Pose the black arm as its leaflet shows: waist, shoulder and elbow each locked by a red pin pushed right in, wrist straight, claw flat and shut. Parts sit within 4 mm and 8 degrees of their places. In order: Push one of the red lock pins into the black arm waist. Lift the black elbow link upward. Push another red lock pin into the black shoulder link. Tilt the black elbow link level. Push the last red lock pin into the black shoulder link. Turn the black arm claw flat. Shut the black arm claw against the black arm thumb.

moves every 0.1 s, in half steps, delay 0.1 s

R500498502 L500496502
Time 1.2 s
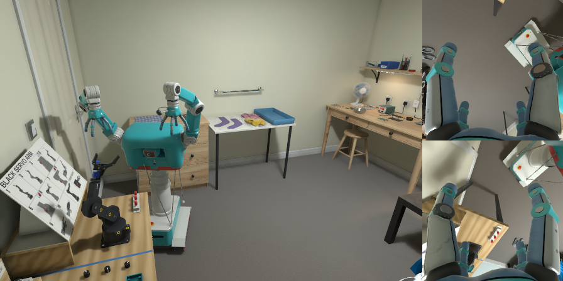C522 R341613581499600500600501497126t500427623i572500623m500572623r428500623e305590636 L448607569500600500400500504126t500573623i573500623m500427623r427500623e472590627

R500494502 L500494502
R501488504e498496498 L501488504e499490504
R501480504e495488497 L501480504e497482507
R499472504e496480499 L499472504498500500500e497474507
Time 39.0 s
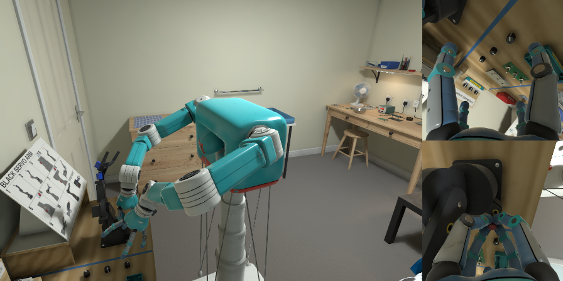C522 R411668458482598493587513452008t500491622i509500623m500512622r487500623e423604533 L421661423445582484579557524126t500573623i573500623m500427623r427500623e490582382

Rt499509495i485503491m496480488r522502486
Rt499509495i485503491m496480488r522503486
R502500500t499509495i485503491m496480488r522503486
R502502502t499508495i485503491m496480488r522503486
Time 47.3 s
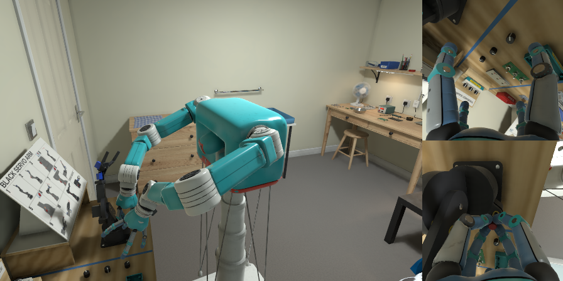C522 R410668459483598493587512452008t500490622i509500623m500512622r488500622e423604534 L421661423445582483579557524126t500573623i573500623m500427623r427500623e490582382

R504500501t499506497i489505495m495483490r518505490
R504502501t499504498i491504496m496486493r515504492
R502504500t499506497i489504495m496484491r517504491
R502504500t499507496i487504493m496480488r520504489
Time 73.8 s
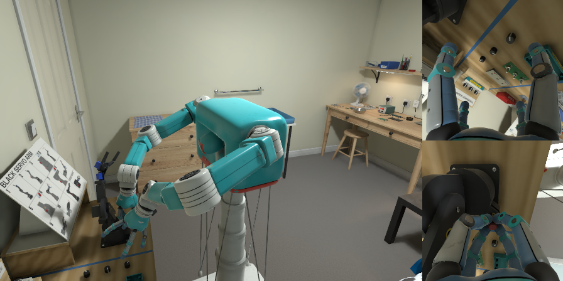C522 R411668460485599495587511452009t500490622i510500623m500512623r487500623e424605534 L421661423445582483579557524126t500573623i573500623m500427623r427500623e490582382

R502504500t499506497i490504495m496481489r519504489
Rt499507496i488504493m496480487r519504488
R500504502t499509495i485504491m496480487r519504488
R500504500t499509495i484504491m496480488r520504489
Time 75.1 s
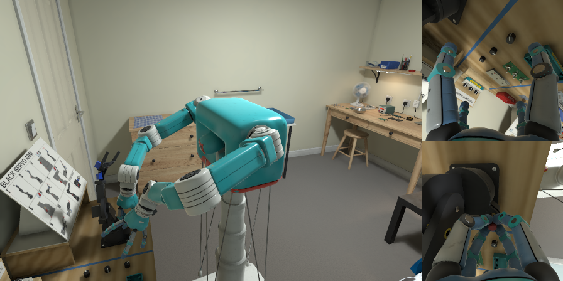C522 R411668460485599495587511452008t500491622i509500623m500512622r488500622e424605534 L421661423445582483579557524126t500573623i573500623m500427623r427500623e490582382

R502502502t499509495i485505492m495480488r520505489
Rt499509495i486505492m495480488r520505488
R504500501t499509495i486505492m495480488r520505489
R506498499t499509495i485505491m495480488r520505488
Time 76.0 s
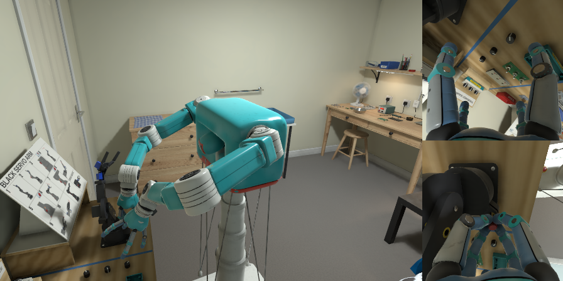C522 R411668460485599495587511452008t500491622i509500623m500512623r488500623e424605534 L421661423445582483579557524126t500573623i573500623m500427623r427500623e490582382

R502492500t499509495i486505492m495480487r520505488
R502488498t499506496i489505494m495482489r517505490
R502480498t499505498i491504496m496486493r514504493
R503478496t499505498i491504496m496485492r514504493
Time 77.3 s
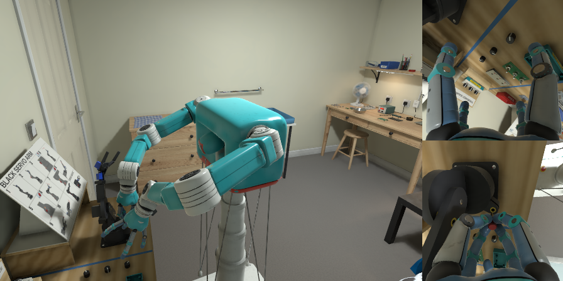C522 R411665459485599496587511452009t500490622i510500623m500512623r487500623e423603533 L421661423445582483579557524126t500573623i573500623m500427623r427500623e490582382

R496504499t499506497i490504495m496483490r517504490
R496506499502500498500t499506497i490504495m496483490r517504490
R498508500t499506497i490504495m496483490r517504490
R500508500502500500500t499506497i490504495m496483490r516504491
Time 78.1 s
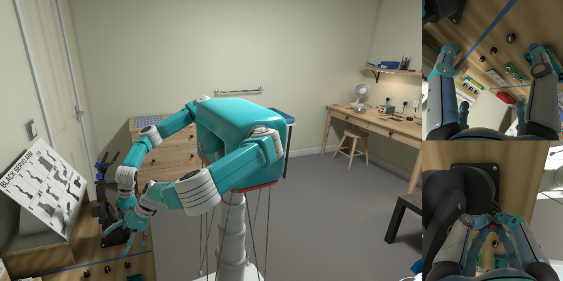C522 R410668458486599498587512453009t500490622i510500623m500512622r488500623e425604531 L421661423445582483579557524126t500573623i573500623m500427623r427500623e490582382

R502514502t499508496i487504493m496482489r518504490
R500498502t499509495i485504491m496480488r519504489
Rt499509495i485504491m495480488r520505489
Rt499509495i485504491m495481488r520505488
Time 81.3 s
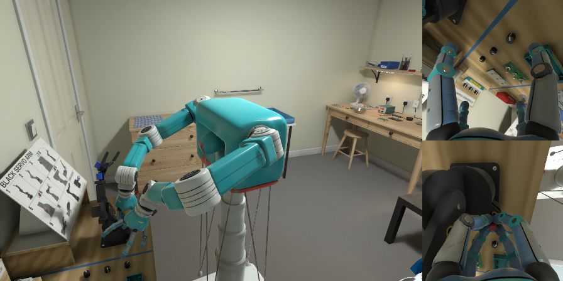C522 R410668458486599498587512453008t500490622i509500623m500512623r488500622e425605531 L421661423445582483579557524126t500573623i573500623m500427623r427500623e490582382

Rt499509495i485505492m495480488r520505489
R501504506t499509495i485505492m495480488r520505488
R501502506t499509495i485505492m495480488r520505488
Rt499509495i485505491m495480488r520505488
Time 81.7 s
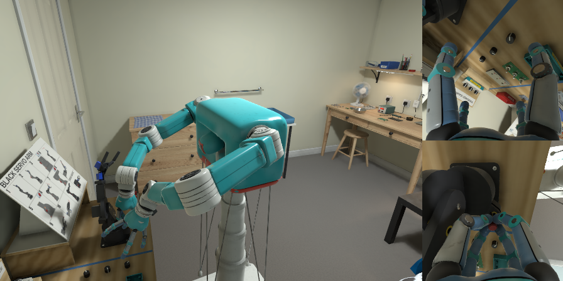C522 R410668459486599498587512453008t500490622i509500623m500512623r488500622e425605531 L421661423445582483579557524126t500573623i573500623m500427623r427500623e490582382

R500504502t499509495i485505491m495480488r520505488
Rt499509495i485505491m495480488r520505488
R500506502t499509496i485505492m495480488r520505489
R501504504t499509496i485505492m495480488r520505489
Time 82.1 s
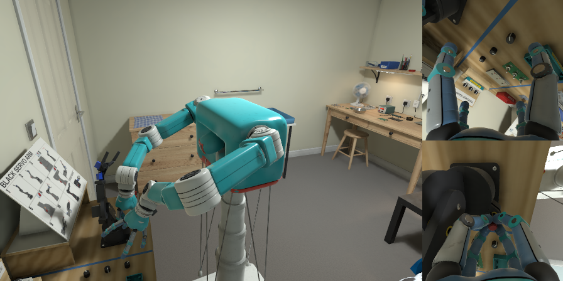C522 R410668458486599498587512453008t500491622i509500623m500512622r488500622e425605531 L421661423445582483579557524126t500573623i573500623m500427623r427500623e490582382

R503502505t499509496i485505492m495480488r520505489
R502502502t499509495i485505492m495480488r520505489
R500504502t499509494i485505491m495480487r520505488
Rt499509495i485505491m495480488r520505488
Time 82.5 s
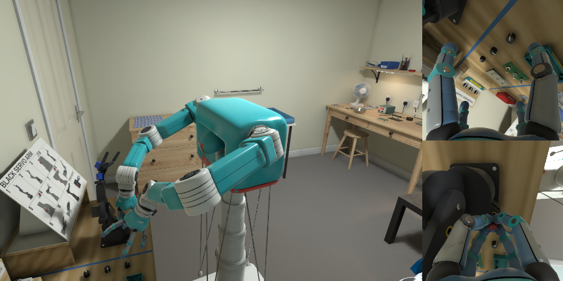C522 R410668459486599498587512453008t500491622i509500623m500512623r488500623e425605531 L421661423445582483579557524126t500573623i573500623m500427623r427500623e490582382

Rt499509495i485505491m495480488r520505488
R502506502t499509495i486505491m495480488r520505488
R502504502t499509495i486505491m495480488r520505488
R504502501t499509495i486505492m495480488r520505489
R504502503t499509495i486505492m495480488r519505489
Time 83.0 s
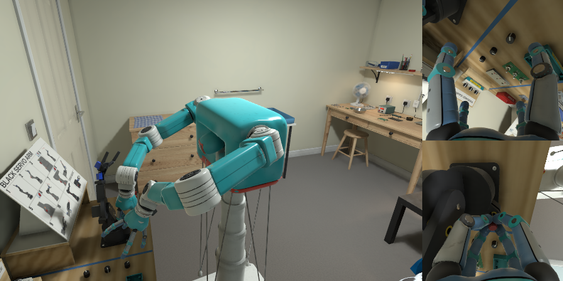C522 R411668459486599498587512453008t500491622i509500623m500512623r488500622e425605531 L421661423445582483579557524126t500573623i573500623m500427623r427500623e490582382

R504500501t499509495i486505492m495480488r519505489
R502498498t499508495i486505492m495480488r520505489
Rt499508495i486505492m495480488r520505489
R504498499t499509495i486505492m495480487r520505488
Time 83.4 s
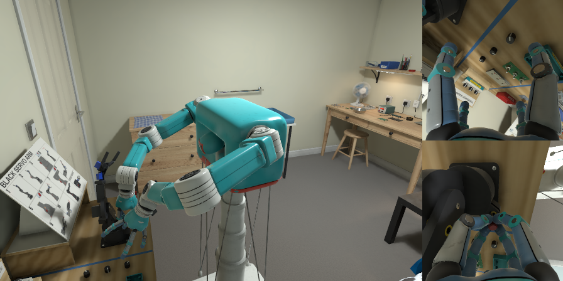C522 R411668458486599499587512452008t500490622i509500623m500512623r488500623e425605531 L421661423445582483579557524126t500573623i573500623m500427623r427500623e490582382

R502496498t499509495i486505492m495480487r520505488
R500500498t499508495i486505492m495480487r520505488
R500502498t499506497i489505494m495483490r517505490
R500502500t499505498i490504495m496485492r515505492
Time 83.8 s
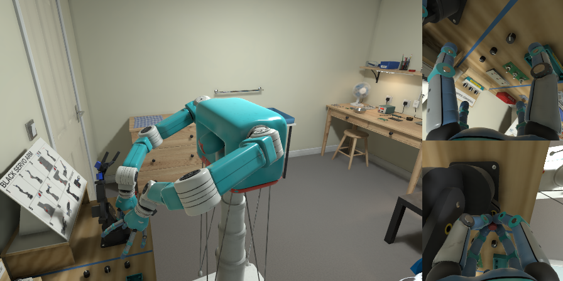C522 R411668458486599499587512453008t500490622i509500623m500512622r488500623e426605530 L421661423445582483579557524126t500573623i573500623m500427623r427500623e490582382

R499504504t499507496i488504493m496483490r517505490
R497504504t499509495i486504492m496479487r520504488
R495502503t499509495i485505492m496478486r521505488
R493500503t499509495i485505491m496480487r520505488
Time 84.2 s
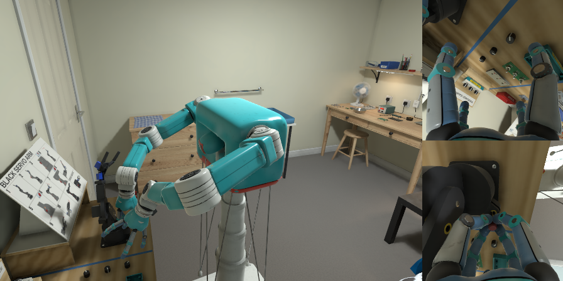C522 R411668458486599498587512453008t500490622i509500623m500512622r488500623e426605530 L421661423445582483579557524126t500573623i573500623m500427623r427500623e490582382

Rt499509495i485505491m496480488r520505488
R495498505t499509495i485505491m495480488r520505488
R495498505t499509495i485505492m495481488r520505488
Rt499507496i488505494m495483490r517505490
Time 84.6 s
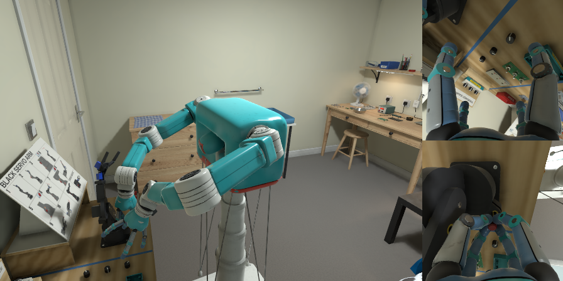C522 R410668458486599499587512453008t500490622i509500623m500512622r488500623e425605530 L421661423445582483579557524126t500573623i573500623m500427623r427500623e490582382

R499496504t499505498i491504496m496486493r514504493
R501498504t499506497i489504494m496484491r516505491
R504502501t499505497i491504495m496483490r517504490
R504504501t499505497i491504495m496482489r518504490
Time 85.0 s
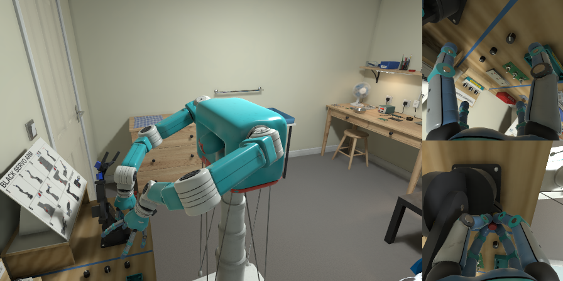C522 R409668459486599499587512453009t500490622i510500623m500512623r487500623e425605531 L421661423445582483579557524126t500573623i573500623m500427623r427500623e490582382

R504504501t499507496i489504494m496481488r518504490
R502504500t499508496i486504493m496480488r518504490
R502502500t499510495i484504491m496479487r520504488
R501500504t499509495i485504491m496480488r520504488
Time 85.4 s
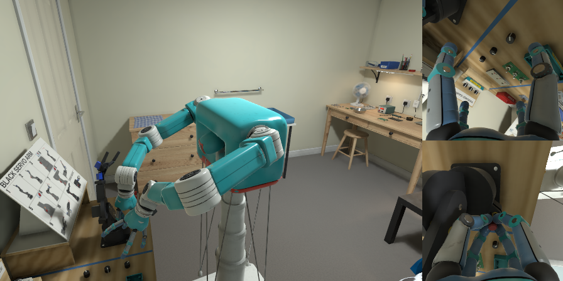C522 R410668458486599498587512453008t500490622i509500623m500512622r488500623e425605531 L421661423445582483579557524126t500573623i573500623m500427623r427500623e490582382

Rt499509495i485504491m496480488r520505488
R502502502t499509495i485504491m496480488r520505488
R502504502t499509495i485505491m495480488r520505488
Rt499509495i485505491m495480488r520505488
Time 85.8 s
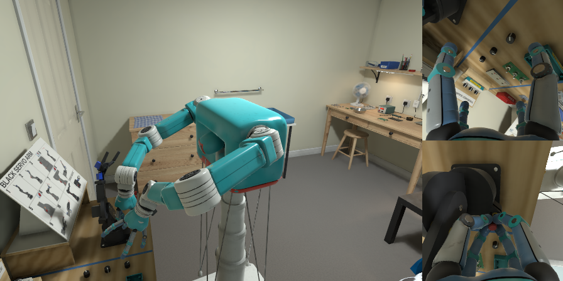C522 R410668459486599498587512453008t500490622i509500623m500512622r488500623e425605531 L421661423445582483579557524126t500573623i573500623m500427623r427500623e490582382

R502506502t499509495i485505491m495480488r520505488
R504504503t499509495i485505492m495480488r520505488
R503502505t499509495i485505492m495480488r520505488
Rt499509495i485505492m495480488r520505488
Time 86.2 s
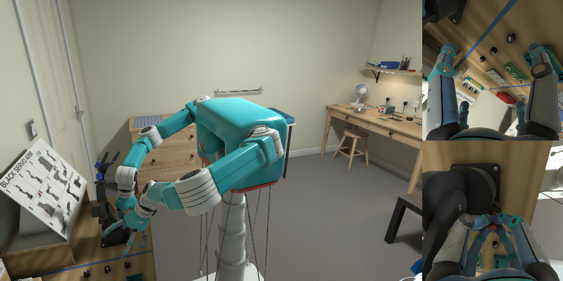C522 R410668459486599498587512453008t500490622i509500623m500512622r488500622e425605531 L421661423445582483579557524126t500573623i573500623m500427623r427500623e490582382

Rt499509495i485505491m495480488r520505488
R502504502t499509495i485505491m495480488r520505488
R500506502t499509495i485505491m495480488r520505488
R502506502t499509495i485505491m495480488r520505488
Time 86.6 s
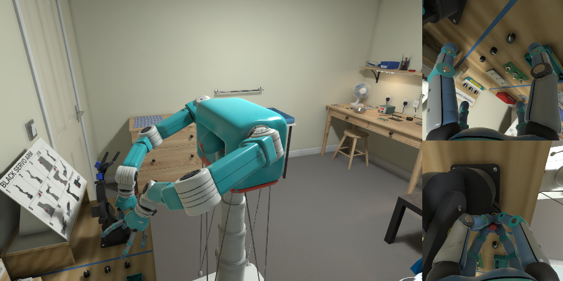C522 R410668459486599498587512453008t500490622i509500623m500512622r488500622e425605531 L421661423445582483579557524126t500573623i573500623m500427623r427500623e490582382

R505504505t499509495i485505491m495480488r520505488
R501502504t499509496i485505492m495480488r520505489
R500502502t499509496i485505492m495480488r520505489
R500504502t499509496i485505492m495480488r519505489
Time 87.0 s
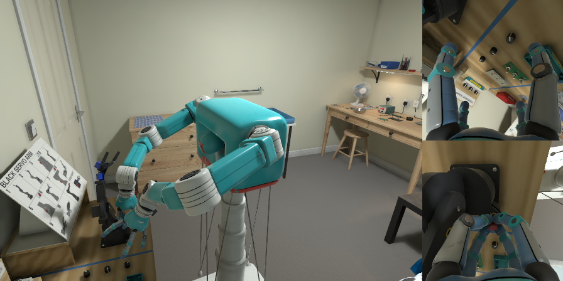C522 R410668459486599498587512453008t500490622i509500623m500512622r488500622e425605531 L421661423445582483579557524126t500573623i573500623m500427623r427500623e490582382

Rt499509495i485505491m495480488r520505488
Rt499509495i485505491m495480488r520505488
R504504503t499509495i485505491m495480488r519505489
R508502502t499508495i485505491m495480488r519505489
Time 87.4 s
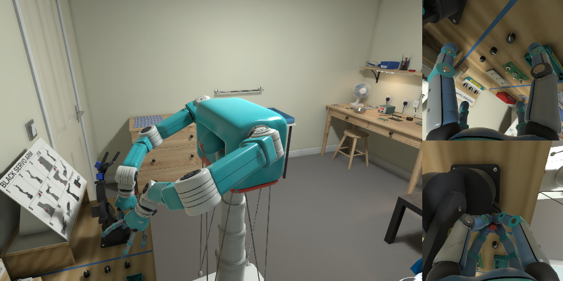C522 R410668459486599498587512453008t500491622i509500623m500512623r488500622e425605531 L421661423445582483579557524126t500573623i573500623m500427623r427500623e490582382

R507500503t499508495i485505491m495480488r519505489
Rt499508495i485505491m495480487r519505488
R506498499t499509495i485505491m495479486r519505488
Rt499508496i485505492m495479487r519505489
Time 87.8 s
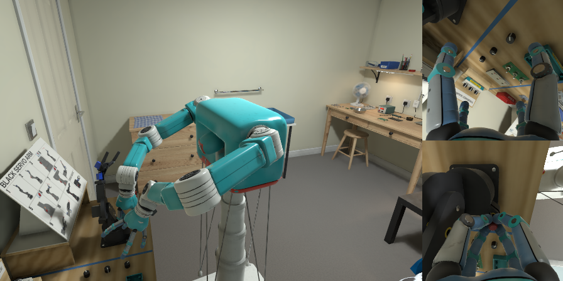C522 R411668459486599498587512453008t500490622i509500623m500512623r488500622e425605532 L421661423445582483579557524126t500573623i573500623m500427623r427500623e490582382

R504500499t499508495i485505491m495480487r519505489
R502502500t499508495i485505491m495480488r519505489
R502504500t499509495i485505491m495480488r519505489
Rt499508496i486505492m495480488r519505489
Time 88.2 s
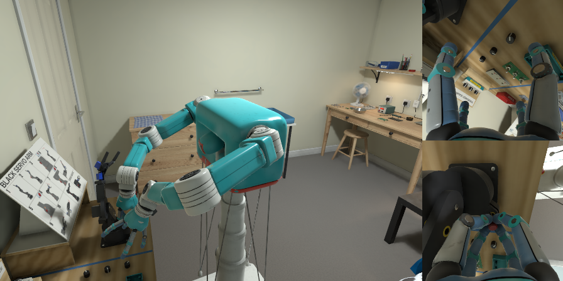C522 R411668459486599499587512453008t500490622i509500623m500512623r488500622e425605531 L421661423445582483579557524126t500573623i573500623m500427623r427500623e490582382

Rt499508496i486505492m495480488r519505489
R500506502t499508496i486505492m495480488r519505489
Rt499508495i486505491m495480487r519505489
Rt499508495i486505491m495480487r519505489
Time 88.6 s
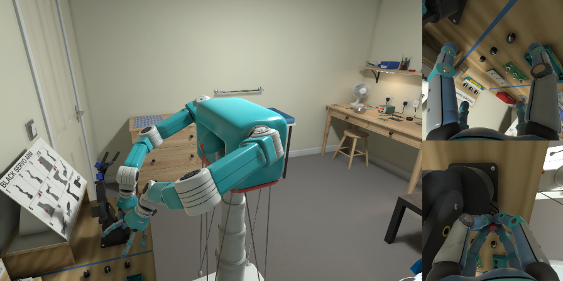C522 R411668459486599498587512453008t500490622i509500623m500512623r488500622e425605531 L421661423445582483579557524126t500573623i573500623m500427623r427500623e490582382

R502504502t499508496i486505492m495480488r519505489
Rt499508496i486505492m495480488r519505489
Rt499508496i486505492m495480487r519505489
R496504501t499508496i486505492m495480487r519505489
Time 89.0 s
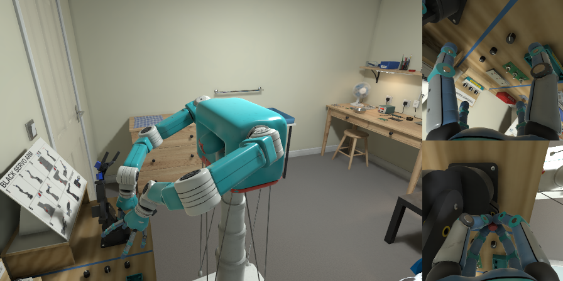C522 R411669459486599498587512453008t500490622i509500623m500512622r488500622e425605531 L421661423445582483579557524126t500573623i573500623m500427623r427500623e490582382

R491504504t499508496i486505492m495480487r519505489
Rt499508496i486505492m495480488r519505489
R499502506t499508496i486505492m495480488r519505489
Rt499508496i486505492m495480488r519505489
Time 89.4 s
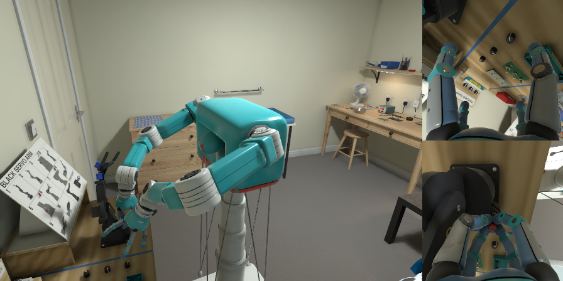C522 R410668459486599498587512453008t500490622i509500623m500512622r488500622e425605532 L421661423445582483579557524126t500573623i573500623m500427623r427500623e490582382

R501500504t499508496i486505492m495480488r519505489
R502500502t499508495i486505492m495480488r519505489
Rt499509495i486505492m495480488r519505489
R504496501t499509495i486505492m495480488r519505489
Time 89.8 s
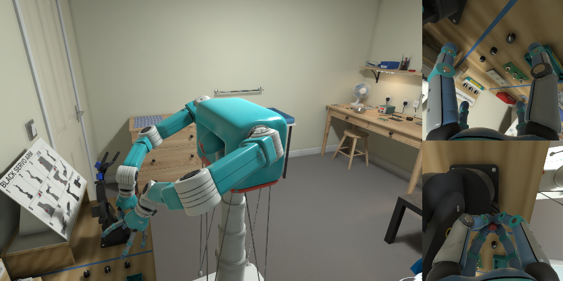C522 R411668459486599498587511453008t500490622i509500623m500512622r488500622e425605532 L421661423445582483579557524126t500573623i573500623m500427623r427500623e490582382

R504498501t499508496i486505492m495480488r519505489
R502500500t499506497i489505494m495483490r516505491
R502502500t499505497i491504495m496486492r514504493
R502504500t499506497i489505494m496484491r516504492
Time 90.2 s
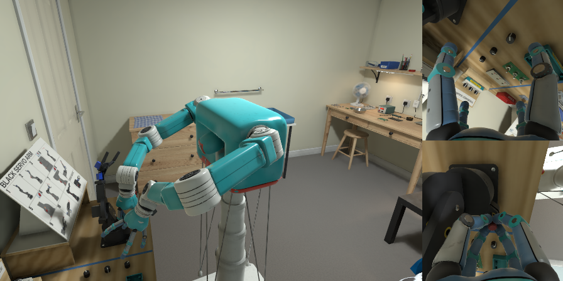C522 R411668459486599499587512453009t500490622i509500623m500512622r488500622e425605532 L421661423445582483579557524126t500573623i573500623m500427623r427500623e490582382

Rt499508496i486505493m496480488r519504490
R500504500t499509495i484505491m496478486r521504487
R502502500t499509495i484505491m496479487r520504488
R502500498t499509495i485505491m496480488r519505489
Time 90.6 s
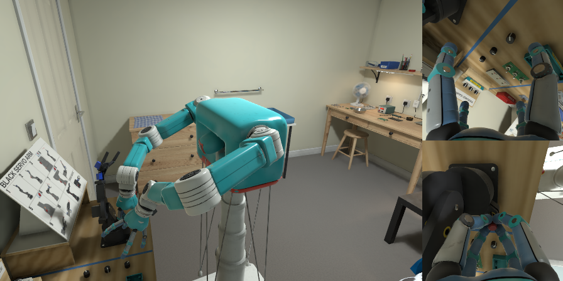C522 R411668459486599499587512453008t500490622i509500623m500512622r488500622e425605531 L421661423445582483579557524126t500573623i573500623m500427623r427500623e490582382

Rt499509495i485505491m496480488r519505489
R502498498t499509495i485505491m496480488r519505489
R505498497t499509495i485505491m495480488r519505489
Rt499509495i485505491m495480488r519505489
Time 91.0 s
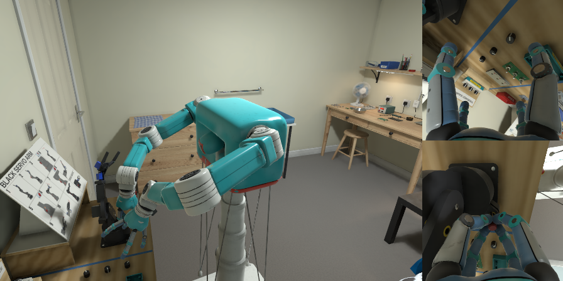C522 R411668459486599499587512452008t500490622i509500623m500512622r488500622e425605531 L421661423445582483579557524126t500573623i573500623m500427623r427500623e490582382

R501496496t499509496i485505492m495480488r519505489
R501496496t499509496i485505492m495480488r519505489
R502500498t499507497i488505494m495482490r517505491
R502502500t499505497i491505495m496485492r514505493
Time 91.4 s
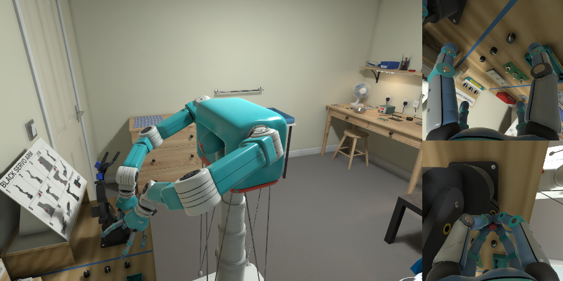C522 R411668458486599499587512453008t500490622i509500623m500512622r488500622e426605530 L421661423445582483579557524126t500573623i573500623m500427623r427500623e490582382

R502504502t499505497i491505495m496484491r515504492
R500504500t499505497i490505495m496482489r518504490
R500506500t499505497i490504495m496482489r518504490
R502504500t499506497i490504495m496482490r518504490
